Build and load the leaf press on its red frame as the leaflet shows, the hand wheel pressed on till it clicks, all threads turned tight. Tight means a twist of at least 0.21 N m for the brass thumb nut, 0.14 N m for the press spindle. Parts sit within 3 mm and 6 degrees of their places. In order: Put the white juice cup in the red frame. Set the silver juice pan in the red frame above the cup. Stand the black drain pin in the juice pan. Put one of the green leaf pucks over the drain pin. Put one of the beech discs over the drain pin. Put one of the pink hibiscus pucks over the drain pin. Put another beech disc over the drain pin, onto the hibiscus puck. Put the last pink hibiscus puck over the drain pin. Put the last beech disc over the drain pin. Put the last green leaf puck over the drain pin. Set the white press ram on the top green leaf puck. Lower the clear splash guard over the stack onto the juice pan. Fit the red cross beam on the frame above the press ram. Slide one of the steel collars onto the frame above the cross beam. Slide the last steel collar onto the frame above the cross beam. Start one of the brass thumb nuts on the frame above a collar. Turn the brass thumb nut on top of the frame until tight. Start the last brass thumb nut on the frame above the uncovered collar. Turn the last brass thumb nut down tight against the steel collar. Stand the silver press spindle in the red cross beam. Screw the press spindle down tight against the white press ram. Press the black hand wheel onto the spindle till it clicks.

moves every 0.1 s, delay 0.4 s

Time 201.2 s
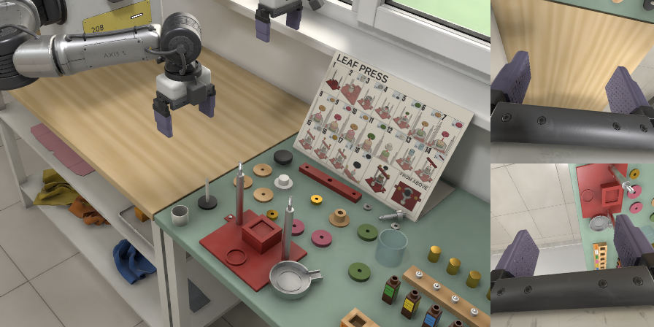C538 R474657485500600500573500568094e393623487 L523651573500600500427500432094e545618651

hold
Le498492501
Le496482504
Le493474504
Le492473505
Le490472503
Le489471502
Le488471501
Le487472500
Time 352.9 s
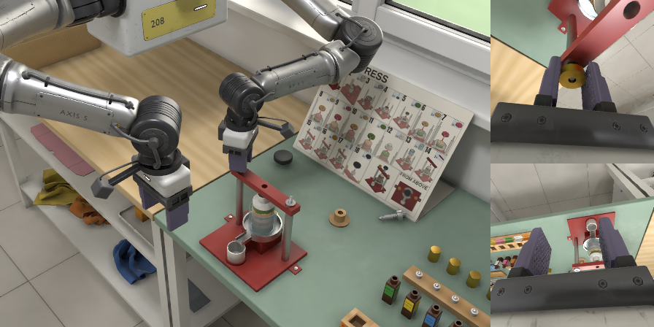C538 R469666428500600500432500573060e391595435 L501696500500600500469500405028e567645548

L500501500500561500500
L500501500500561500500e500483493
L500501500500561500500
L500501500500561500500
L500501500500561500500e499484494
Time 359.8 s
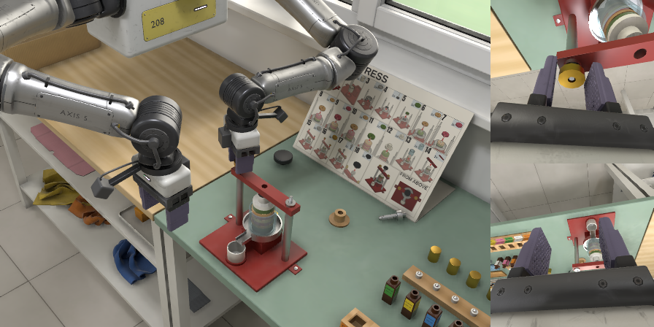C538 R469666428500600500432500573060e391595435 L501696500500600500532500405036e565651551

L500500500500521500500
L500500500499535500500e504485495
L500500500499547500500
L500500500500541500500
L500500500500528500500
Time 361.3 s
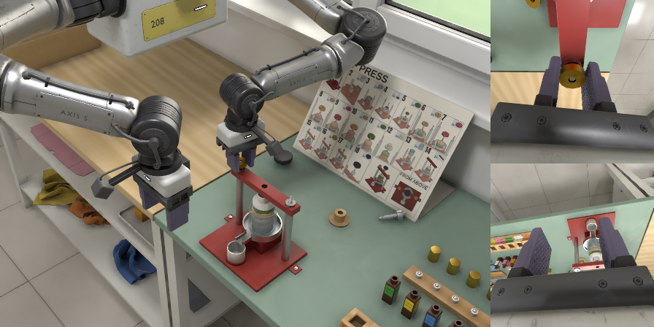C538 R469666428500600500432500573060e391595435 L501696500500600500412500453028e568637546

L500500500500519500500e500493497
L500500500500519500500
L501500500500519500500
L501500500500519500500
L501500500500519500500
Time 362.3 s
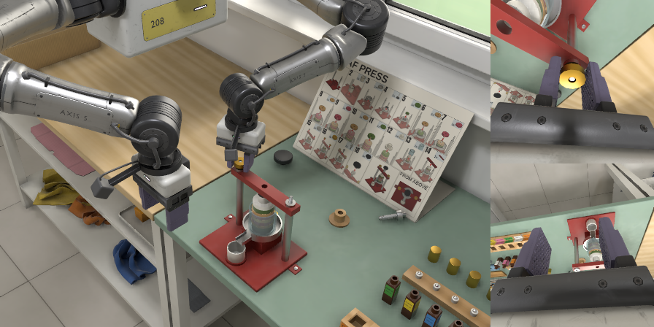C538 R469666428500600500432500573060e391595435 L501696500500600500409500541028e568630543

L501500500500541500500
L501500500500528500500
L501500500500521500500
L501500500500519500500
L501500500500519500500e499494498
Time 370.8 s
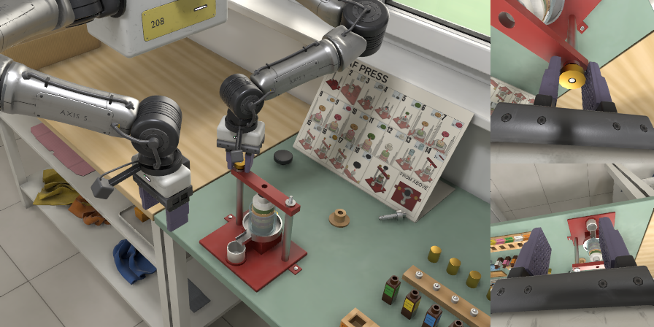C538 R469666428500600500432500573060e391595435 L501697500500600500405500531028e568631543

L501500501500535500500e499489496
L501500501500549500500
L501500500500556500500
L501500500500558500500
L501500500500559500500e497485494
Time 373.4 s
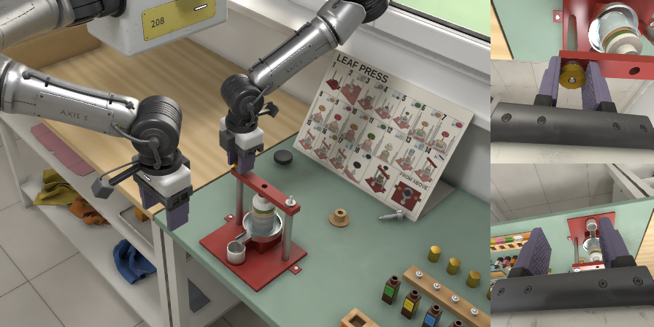C538 R469666428500600500432500573060e391595435 L501697500500600500560500420028e562607534

L500500500500442500500
L500500499500442500500
L500500500500442500500
L499500500500441500500
L500500500500441500500e503510504
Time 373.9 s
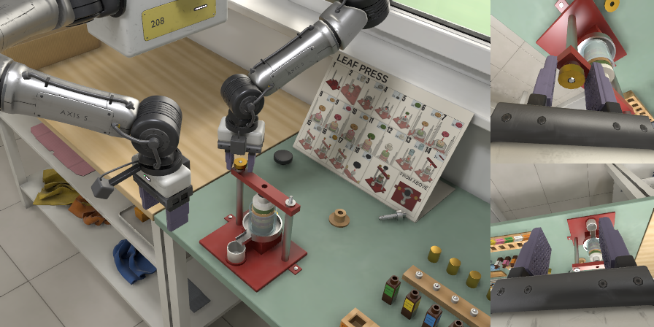C538 R469666428500600500432500573060e391595435 L501697500500600500600500494036e564611535

L500500500500442500500
L500500500500442500500
L500501501500442500500
L500500500500442500500e502511504
L500500500500442500500
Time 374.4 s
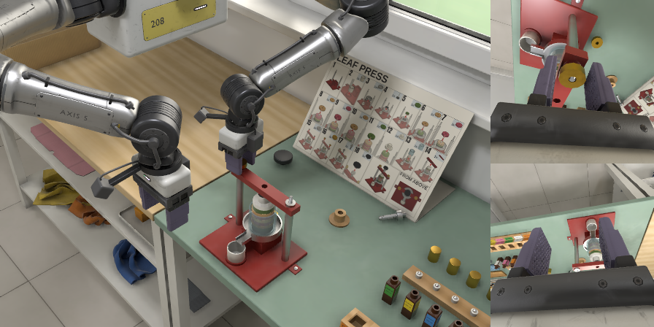C538 R469666428500600500432500573060e391595435 L501697500500600500553500585036e566617538

L500500500500442500500
L500501500500441500500
L500500500500441500500e501514505
L500500500500442500500
L500500500500442500500
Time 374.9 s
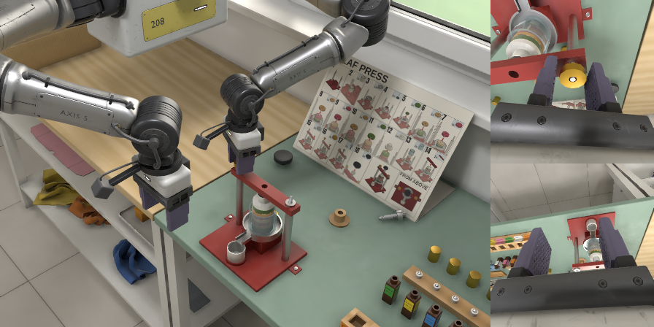C538 R469666428500600500432500573060e391595435 L501697500500600500452500588036e567624540

L500500500500442500500
L500500500500442500500e500514506
L500501500500442501500
L500500500500441500500
L500501501500441500500
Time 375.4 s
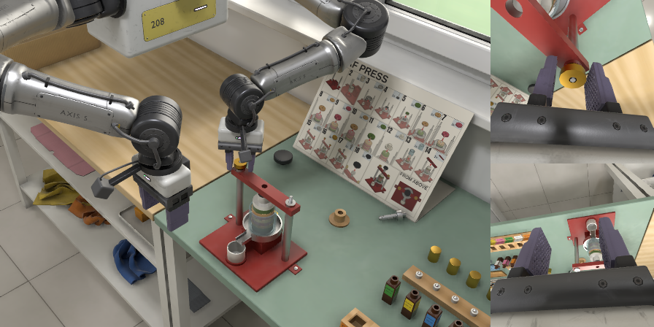C538 R469666428500600500432500573060e391595435 L501697500500600500400500500036e568632544

L500500500500442500500e497518507
L500500500500442500500
L500500500500442500500e496517506
L499501500500446500500
L500500500500466500500
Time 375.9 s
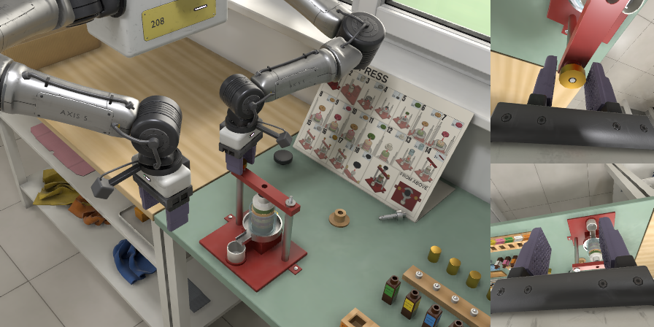C538 R469666428500600500432500573060e391595435 L501697500500600500453500412036e567642547

L500500500500487500500
hold
hold
L500500500500501500463
L500500500500505500500
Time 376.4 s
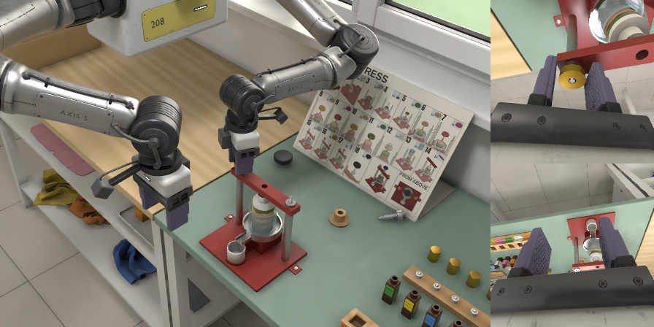C538 R469666428500600500432500573060e391595435 L501697500500600500533500406036e565651551

L500500500500525500500
L500500500500546500500e504482493
L500500500500556500500
L500500500500558500500
L500500500500559500500e504480492
L500500500500558500500
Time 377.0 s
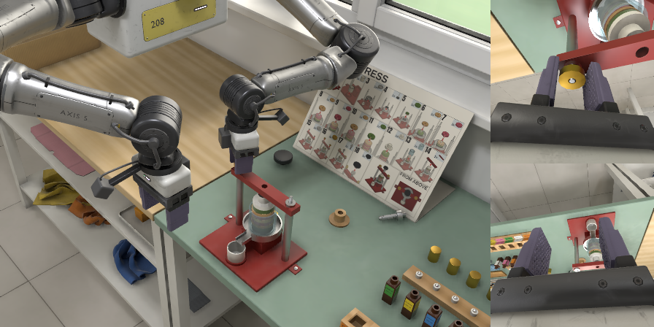C538 R469666428500600500432500573060e391595435 L501697500500600500519500402029e566650550

L500499501500558500500
L500499501500558500500e502481494
L500499501500559500500
L500499501500559500500
L500499501500558500500
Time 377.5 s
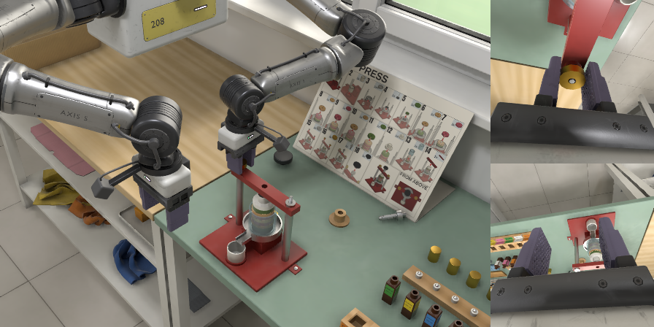C538 R469666428500600500432500573060e391595435 L501697500500600500425500434028e568639546

L501499501500558500500e500482494
L501499501500558500500
L501499501500559500500
L501499501500559500500
L501499500500558500500e498484494
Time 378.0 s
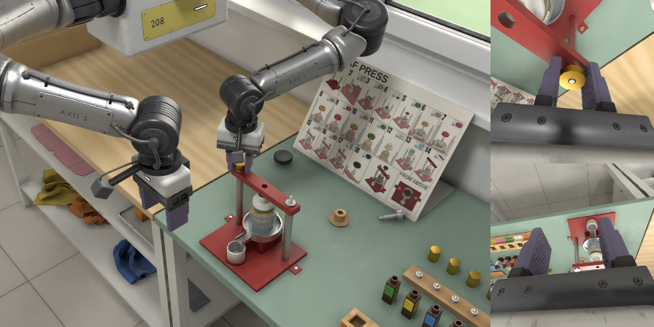C538 R469666428500600500432500573060e391595435 L501697500500600500406500535028e568631543

L501499500500558500500
L501499500500556500500
L501499500500543500500
L501499500500528500500
L501499500500521500500e499493498
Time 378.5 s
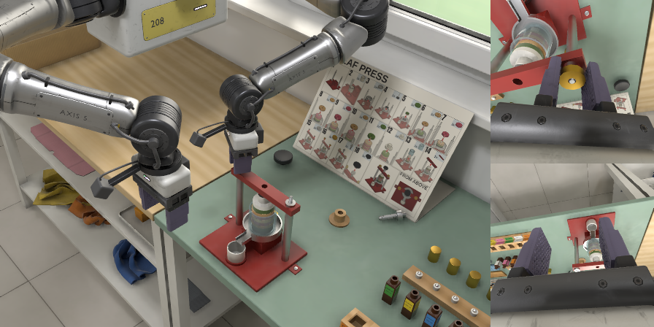C538 R469666428500600500432500573060e391595435 L501697500500600500485500599028e567622539

L501499500500519500500
L501499499500519500500
L501499499500522500500
L501499499500535500500
L501499499500549500500e498489497
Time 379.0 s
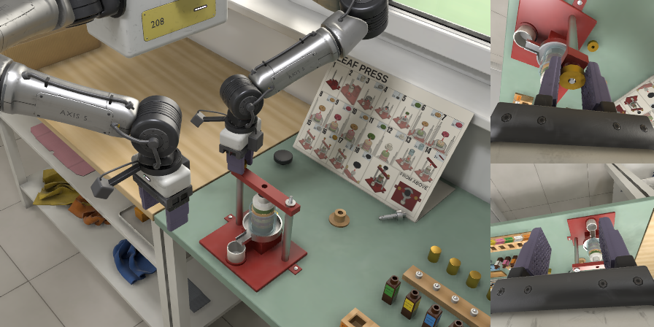C538 R469666428500600500432500573060e391595435 L501697500500600500553500585028e566618538

L501499499500556500500
L501499499500558500500
L501499499500559500500e495488495
L500499499500559500500
L500499499500558500500
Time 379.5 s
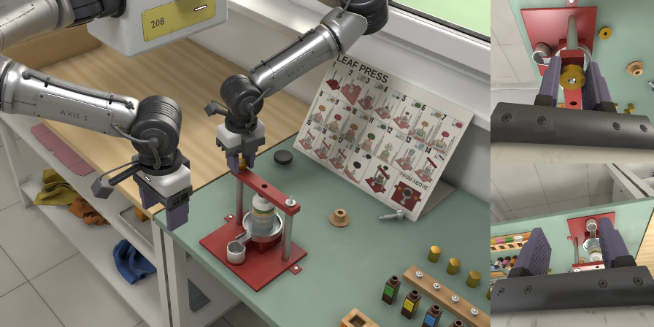C538 R469666428500600500432500573060e391595435 L501697500500600500591500542028e565615536

L500499499500554500500
L500499499500535500500
Le499495499
hold
hold
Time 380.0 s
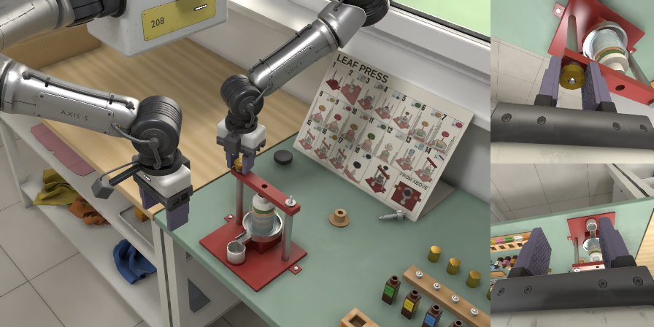C538 R469666428500600500432500573060e391595435 L501697500500600500581500441028e562609534

L500499499500500500510
L500499499500495500509
L500499499500474500500
L500499499500452500500
L500499499500442500500e505507504
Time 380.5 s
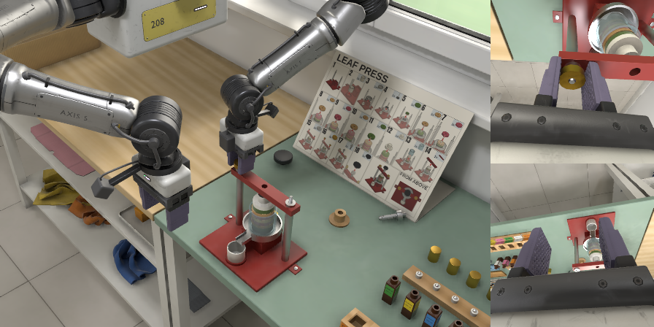C538 R469666428500600500432500573060e391595435 L501697500500600500559500419028e562607534

L500501501500440500500
L500501501500439500500
L500500500500439500500
L500500500500440500500e503511504
L500500500500440500500
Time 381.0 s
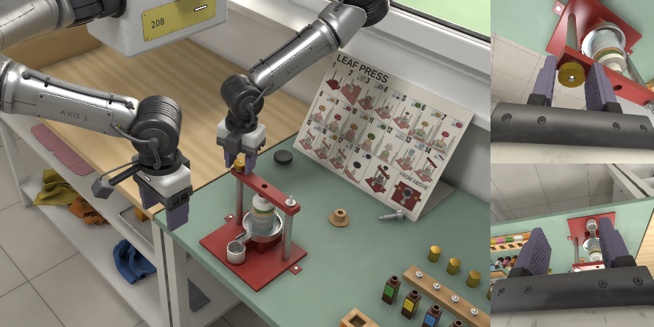C538 R469666428500600500432500573060e391595435 L501697500500600500593500464037e563610535

L500500500500440500500
L500501501500439500500e504512505
L499500500500439500500
L500500500500440500500
L500500500500440500500e503514506
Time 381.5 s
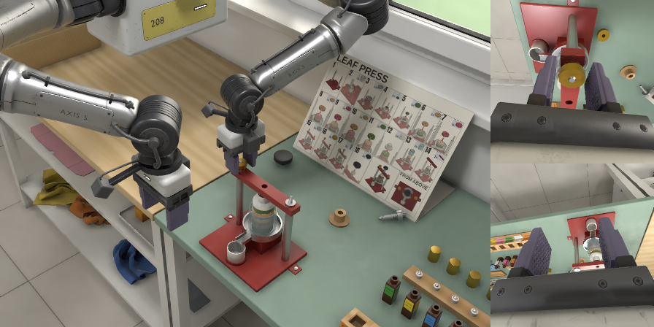C538 R469666428500600500432500573060e391595435 L501697500500600500574500568037e565616537

L500500500500439500500
L500500500500439500500e502512505
L500500500500440500500
L500501500500440500500
L500500500500443500500
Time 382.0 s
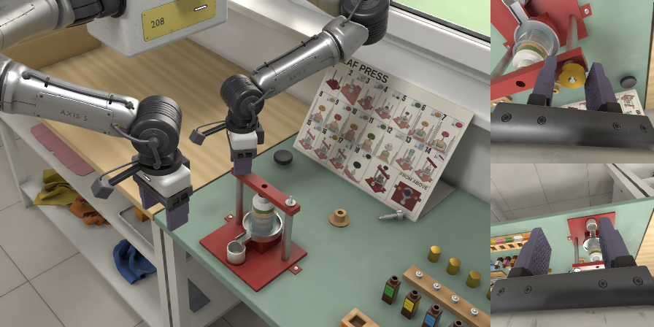C538 R469666428500600500432500573060e391595435 L501697500500600500472500596037e567623540

L500500500500464500500
L500500500500486500500
hold
hold
L500500500500502500463
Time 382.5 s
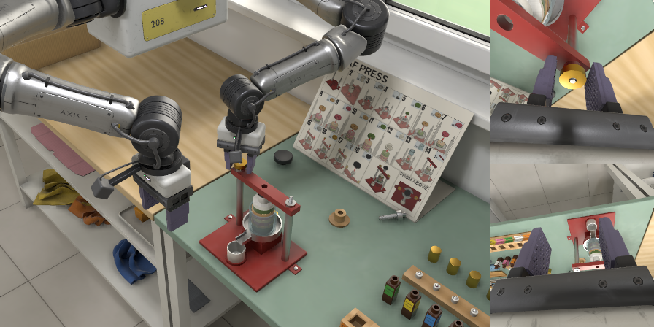C538 R469666428500600500432500573060e391595435 L501697500500600500402500520037e568632543

L500500500500506500500
L500500500500525500500e500489496
L500500500500546500500
L500500500500557500500
L500500500500560500500
